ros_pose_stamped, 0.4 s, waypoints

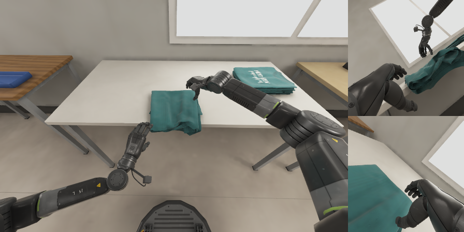R 691 -100 882, 25 18 -95, 89 35 30, 70, tips 15 3 124, 21 89 125, 4 86 125, -13 85 122, -28 90 109. L 453 121 809, 80 -25 -54, -52 16 -84, 83, tips 14 2 125, 21 -96 126, 4 -96 126, -13 -95 122, -27 -96 107. Base. Head 0 42. Camera 129 1 1309, 67 0 -75, 0 -100 0
right_pose: {position: {x: 0.6914, y: -0.0996, z: 0.8821}, orientation: {x: 0.553, y: 0.818, z: 0.147, w: 0.054}}
right_gripper: {position: 0.0696}
right_thumb: {thumb_x: 0.0146, thumb_y: 0.0026, thumb_z: 0.1236}
right_index: {index_x: 0.0211, index_y: 0.0888, index_z: 0.1251}
right_middle: {middle_x: 0.0039, middle_y: 0.0856, middle_z: 0.1252}
right_ring: {ring_x: -0.0127, ring_y: 0.0854, ring_z: 0.1225}
right_little: {little_x: -0.0280, little_y: 0.0899, little_z: 0.1088}
left_pose: {position: {x: 0.4527, y: 0.1215, z: 0.8086}, orientation: {x: -0.519, y: 0.709, z: -0.385, w: 0.283}}
left_gripper: {position: 0.0830}
left_thumb: {thumb_x: 0.0145, thumb_y: 0.0022, thumb_z: 0.1249}
left_index: {index_x: 0.0212, index_y: -0.0958, index_z: 0.1256}
left_middle: {middle_x: 0.0039, middle_y: -0.0958, middle_z: 0.1259}
left_ring: {ring_x: -0.0127, ring_y: -0.0952, ring_z: 0.1220}
left_little: {little_x: -0.0273, little_y: -0.0957, little_z: 0.1067}
base: {forward: 0.0000, left: 0.0000, turn_left: 0.000}
head: {pan: -0.002, tilt: 0.734}

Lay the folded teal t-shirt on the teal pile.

right_pose: {position: {x: 0.5820, y: -0.1227, z: 0.9243}, orientation: {x: 0.547, y: 0.754, z: 0.353, w: 0.087}}
right_gripper: {position: 0.0898}
right_thumb: {thumb_x: 0.0147, thumb_y: -0.0048, thumb_z: 0.1244}
right_index: {index_x: 0.0206, index_y: 0.0989, index_z: 0.1258}
right_middle: {middle_x: 0.0039, middle_y: 0.0998, middle_z: 0.1251}
right_ring: {ring_x: -0.0126, ring_y: 0.0999, ring_z: 0.1220}
right_little: {little_x: -0.0280, little_y: 0.0981, little_z: 0.1049}
left_pose: {position: {x: 0.4528, y: 0.1186, z: 0.8041}, orientation: {x: -0.542, y: 0.667, z: -0.393, w: 0.327}}
left_gripper: {position: 0.0903}
left_thumb: {thumb_x: 0.0145, thumb_y: 0.0060, thumb_z: 0.1248}
left_index: {index_x: 0.0211, index_y: -0.0990, index_z: 0.1255}
left_middle: {middle_x: 0.0039, middle_y: -0.0998, middle_z: 0.1258}
left_ring: {ring_x: -0.0126, ring_y: -0.0997, ring_z: 0.1218}
left_little: {little_x: -0.0277, little_y: -0.0999, little_z: 0.1047}
base: {forward: 0.0002, left: 0.0000, turn_left: 0.000}
